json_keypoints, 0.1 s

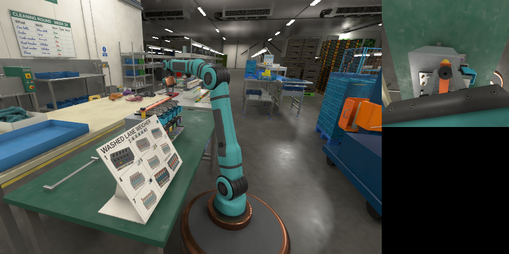R 758 249 270, 1 -1 -100, -19 -98 1, 30. Base. Camera -708 437 531, 91 -23 -34, -24 -97 2
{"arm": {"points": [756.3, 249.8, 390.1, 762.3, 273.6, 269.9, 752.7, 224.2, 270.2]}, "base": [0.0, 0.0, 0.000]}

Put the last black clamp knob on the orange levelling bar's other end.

{"arm": {"points": [756.6, 249.8, 388.1, 761.6, 268.4, 268.0, 754.0, 229.4, 268.2]}, "base": [0.0, -0.1, 0.000]}
